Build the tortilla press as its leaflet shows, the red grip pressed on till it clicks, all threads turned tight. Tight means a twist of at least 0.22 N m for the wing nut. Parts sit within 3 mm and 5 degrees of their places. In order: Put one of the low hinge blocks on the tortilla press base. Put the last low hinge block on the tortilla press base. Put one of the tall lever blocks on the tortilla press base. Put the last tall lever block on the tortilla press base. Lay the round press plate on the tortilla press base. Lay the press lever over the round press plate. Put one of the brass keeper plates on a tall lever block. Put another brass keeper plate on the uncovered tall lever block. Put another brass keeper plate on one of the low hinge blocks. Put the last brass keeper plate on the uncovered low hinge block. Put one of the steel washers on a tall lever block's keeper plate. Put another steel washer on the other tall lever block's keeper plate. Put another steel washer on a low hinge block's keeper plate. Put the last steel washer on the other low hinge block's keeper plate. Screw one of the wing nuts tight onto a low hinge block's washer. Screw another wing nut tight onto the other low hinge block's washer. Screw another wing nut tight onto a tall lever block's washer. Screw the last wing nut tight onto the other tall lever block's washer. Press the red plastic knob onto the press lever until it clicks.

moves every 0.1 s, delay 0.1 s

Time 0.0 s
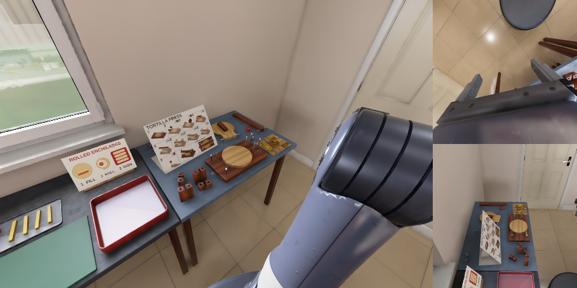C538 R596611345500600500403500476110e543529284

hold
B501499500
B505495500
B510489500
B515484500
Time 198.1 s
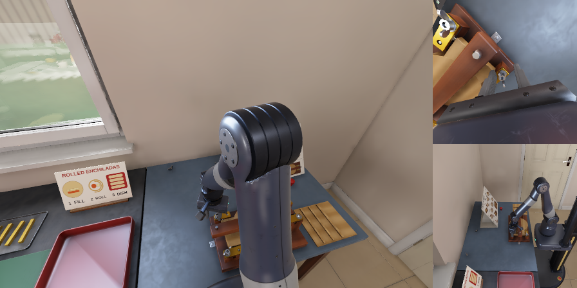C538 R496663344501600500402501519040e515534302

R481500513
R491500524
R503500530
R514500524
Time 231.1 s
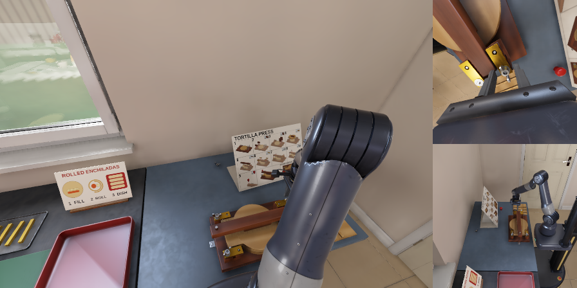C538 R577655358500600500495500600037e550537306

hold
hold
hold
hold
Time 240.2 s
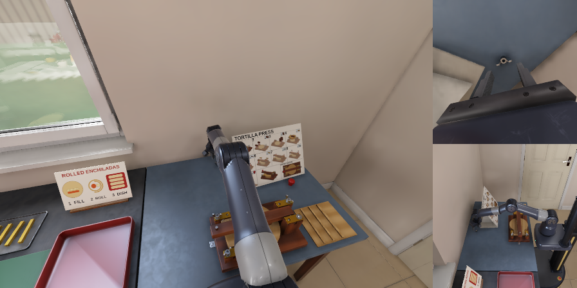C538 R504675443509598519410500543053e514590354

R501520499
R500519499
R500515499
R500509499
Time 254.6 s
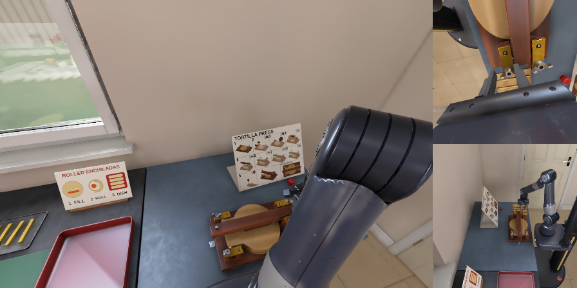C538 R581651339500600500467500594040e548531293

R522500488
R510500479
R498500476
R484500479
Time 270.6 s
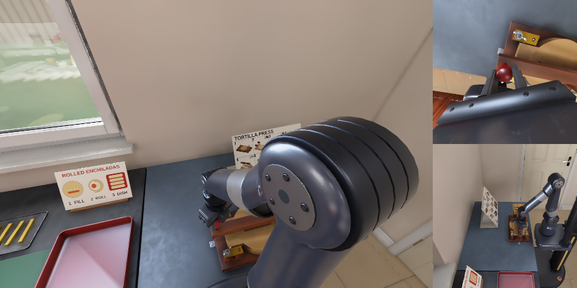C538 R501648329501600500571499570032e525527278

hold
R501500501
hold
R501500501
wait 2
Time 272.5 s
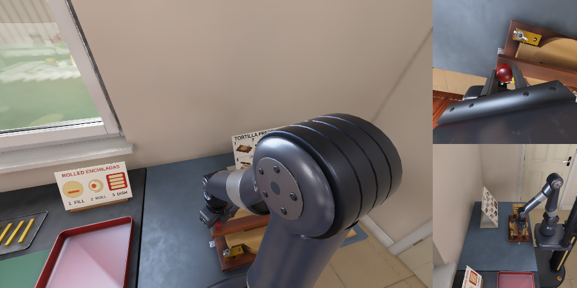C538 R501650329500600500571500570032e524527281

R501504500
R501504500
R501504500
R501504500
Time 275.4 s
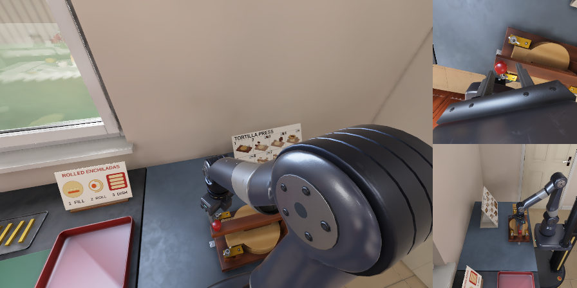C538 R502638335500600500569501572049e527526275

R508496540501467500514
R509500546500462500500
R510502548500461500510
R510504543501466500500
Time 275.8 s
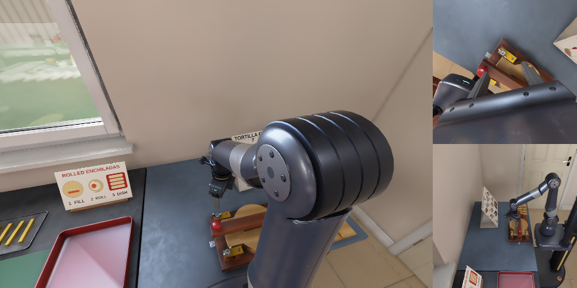C538 R505636351500600499531501595072e525528287

R508504534501475500500
R505503522501484500500
R503502512501492500500
R502501504
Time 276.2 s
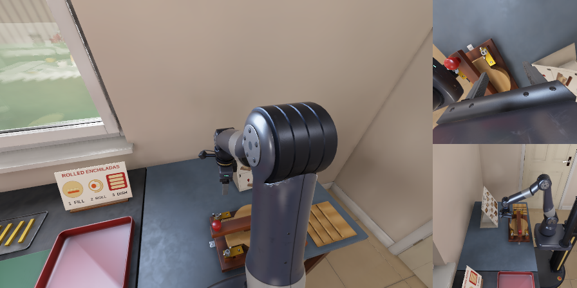C538 R509638366500600499492501600078e523532299

R501500501500500500503
R500499500500500500500
hold
hold
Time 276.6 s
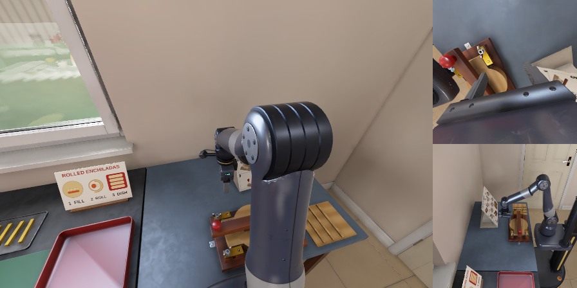C538 R509638367500600499490501599081e523532300

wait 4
R501499498
hold
hold
R500500500
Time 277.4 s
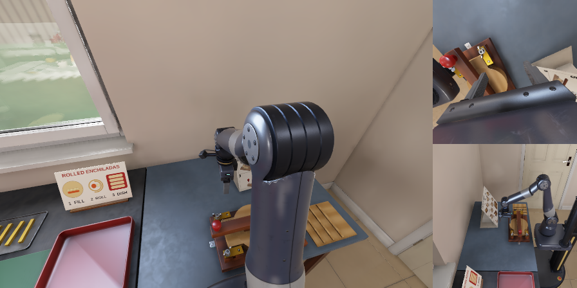C538 R509638367500600499489501599081e523532300

hold
B499497498
B497489495
B494478490
B490467485
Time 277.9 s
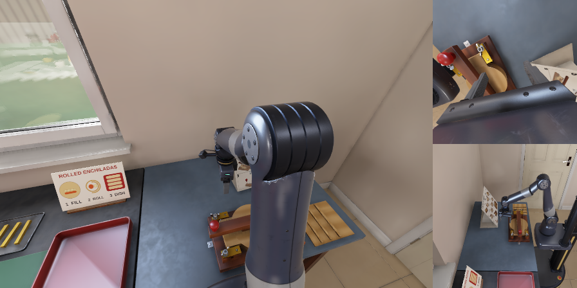C538 R509638367500600499490501599081e523532300

B487458480
B485451476
B483445473
B481440471
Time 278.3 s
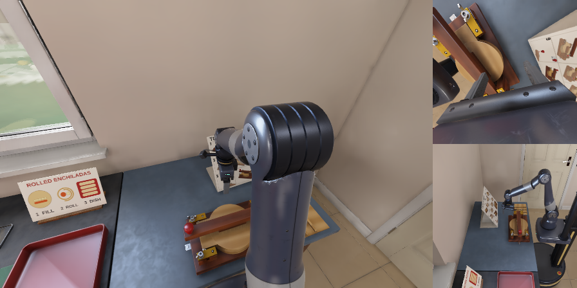C538 R509638367500600499490501599081e520532300

B480438470
B480439470
B481440471
B482443473
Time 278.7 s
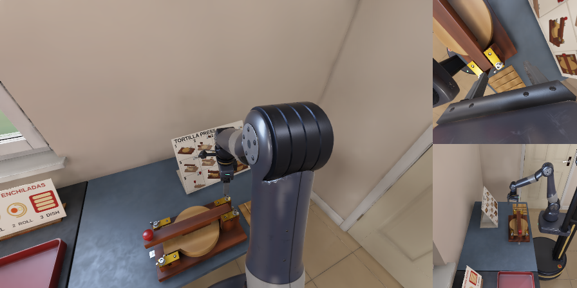C538 R509638367500600499490501599081e519532300

B484448475
B487457479
B490465483
B493475488
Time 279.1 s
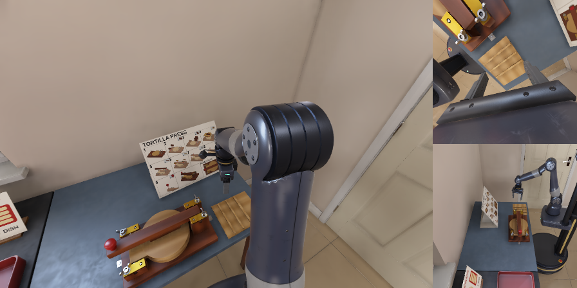C538 R509638367500600499489501599081e521532300

B495485493
hold
hold
hold
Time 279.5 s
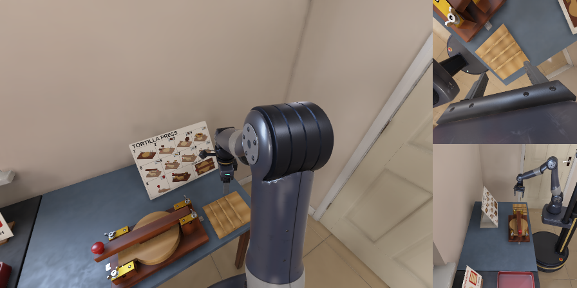C538 R509638367500600499489500599081e523532300

hold
hold
R500500510
R499501523
R498502535
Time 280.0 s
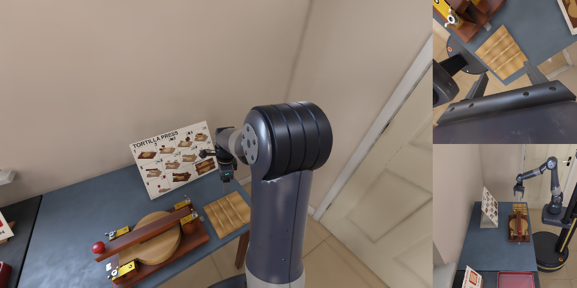C538 R509638369500600500489500599081e523532301

R498501543501500500500
R499502547504498501500
R500502550507496503504
R500501550509495504500
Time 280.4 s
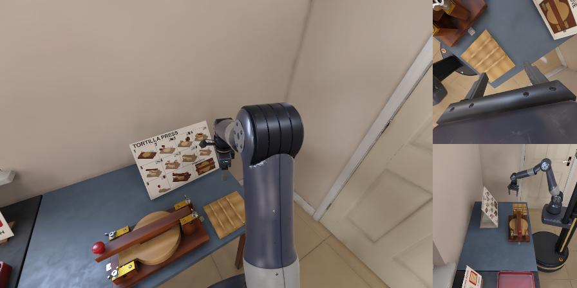C538 R508639387500600502488498599081e522539314

R499501551511494504508
R499502551513492504500
R500502551514492504512
R499502550515492505500
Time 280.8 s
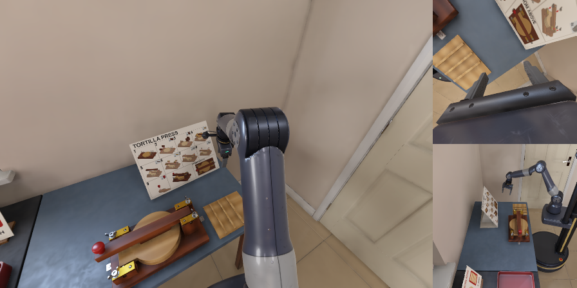C538 R508640409493598516479483596081e522546325

R499503547515491505508
R498504543515491505500
R498504541516491505504
R497505540516491505500
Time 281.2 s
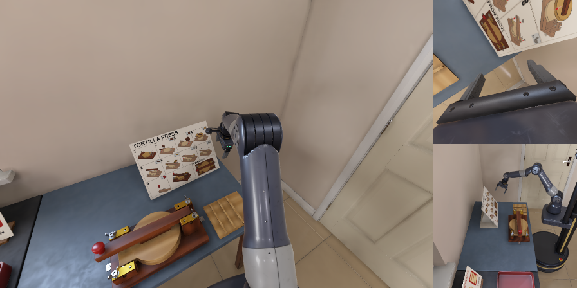C538 R507641430483592535469462587097e524554333

R496506538515491506504
R495508537515491506500
R494510535514492505500
R492512530510495503500
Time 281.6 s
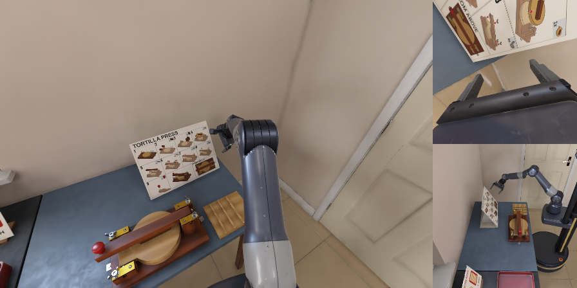C538 R505644448470581551462441571105e526563341

R492513525506497502500
R490517522
R488520520
R489516514
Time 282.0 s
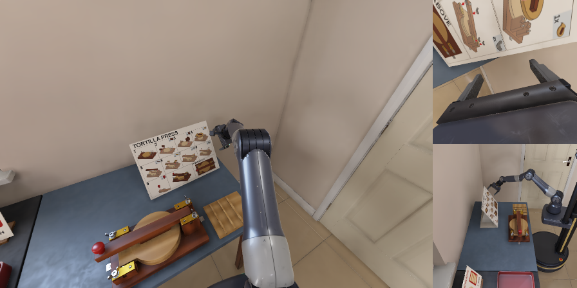C538 R501651460464575556460433563105e526576349

R494509507
R498503502
hold
hold
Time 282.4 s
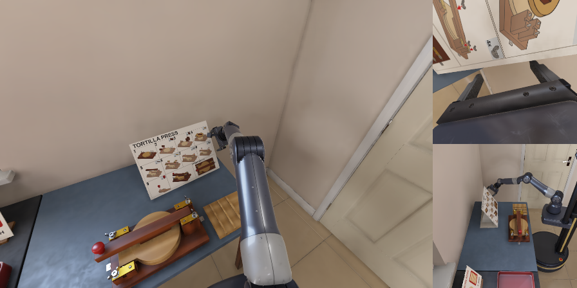C538 R498656464464575556460433563105e524583353

hold
R495499496
R489499492
R488499491
R489498492
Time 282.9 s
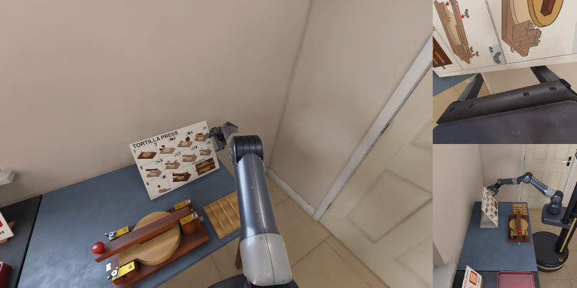C538 R495656463464574556460433563105e523581352

R488499490
R485499488
R479499484
R473499481
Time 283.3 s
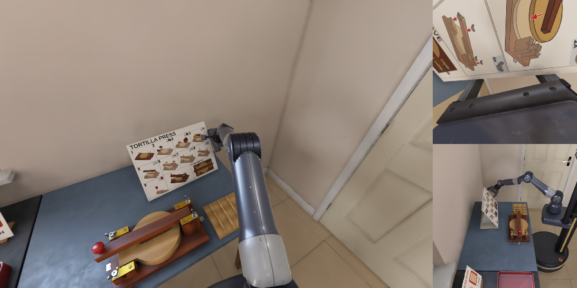C538 R490656459464574556460433563105e520578350

R471499479
R472499479
R472499479
R472499478
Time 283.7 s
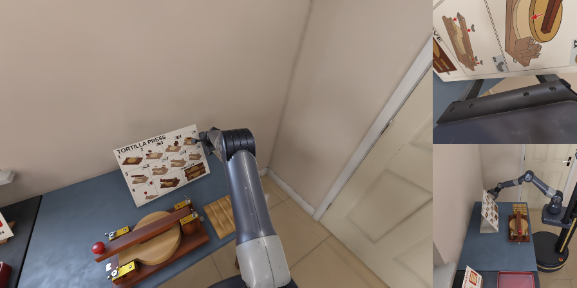C538 R477656451464574556460433563105e514572346

R472499479
R471499479
R471499479
R472499479
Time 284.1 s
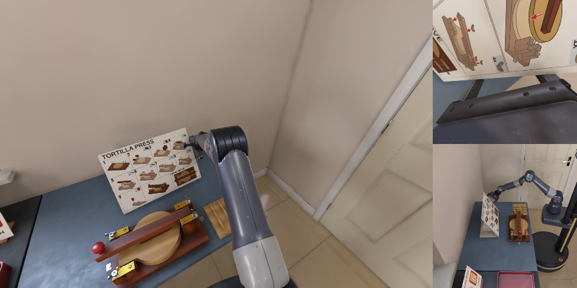C538 R465656442464574556461433563105e507567341

R472499479
R471499479
R472499479
R472498479
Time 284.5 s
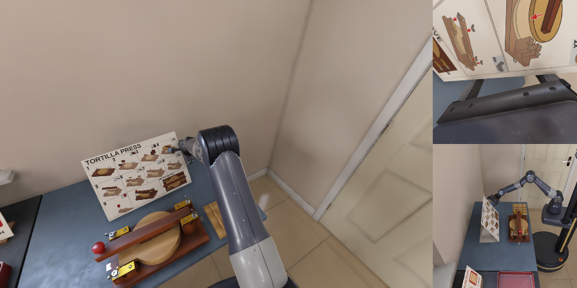C538 R453656434464574556460433563105e500565337

R472498479
R471499479
R471499478
R472499478
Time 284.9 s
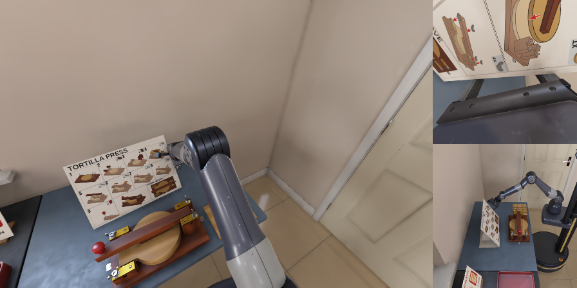C538 R441656425464574556460433563105e494563332

R472499479
R471499479
R471499479
R472499479
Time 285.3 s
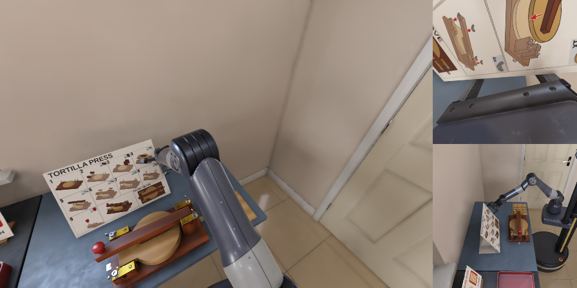C538 R426656415464574557461433563105e487563327

R472499479
R472499479
R473499479500499500500
R475499481
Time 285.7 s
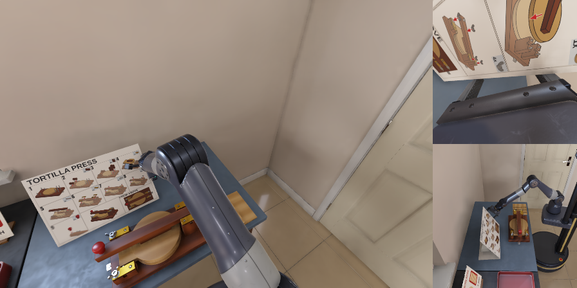C538 R413656407465574557461433563105e480564323

R483499486
R492499491
R506495498
R518490502
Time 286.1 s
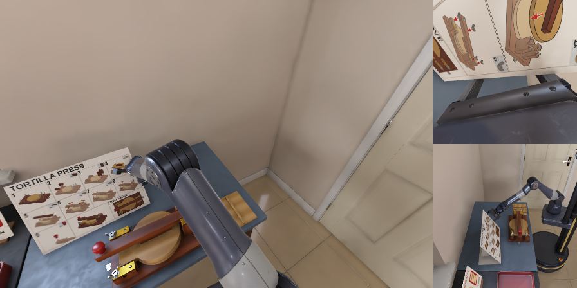C538 R406656401464574557460433563105e477565320

R526481498
R528473489
R526468482
R522468480
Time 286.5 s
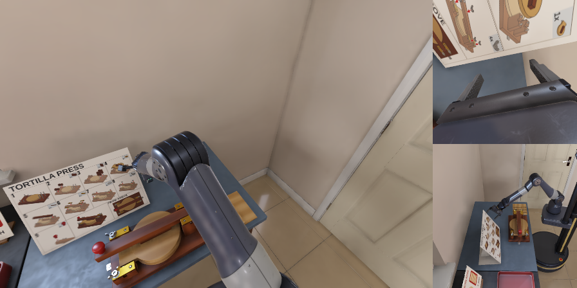C538 R415649399464574557460433563105e483556317

R520469480
R518472482
R513480487
R508489492
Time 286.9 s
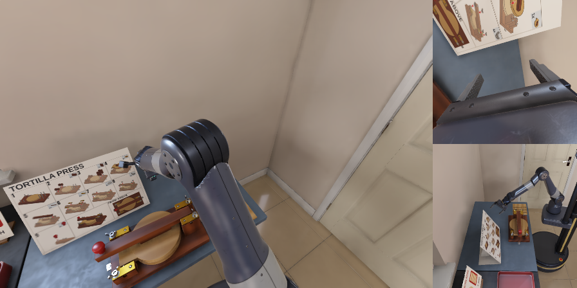C538 R423636391464574557460433563105e492544308

R504495496
hold
hold
hold
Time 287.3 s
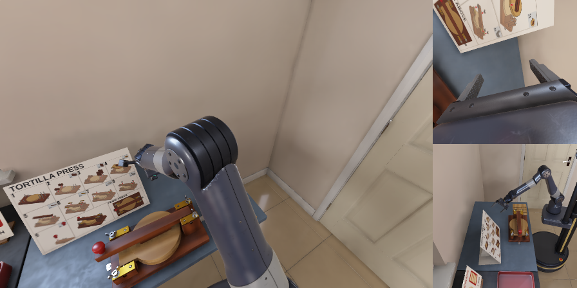C538 R425633389464574556460433563105e495542305

hold
hold
hold
hold
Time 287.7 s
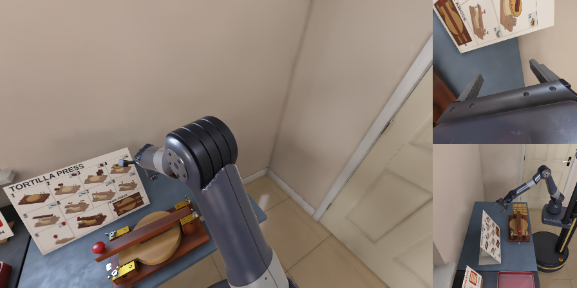C538 R425633389464574556460433563105e495542305

hold
hold
hold
hold
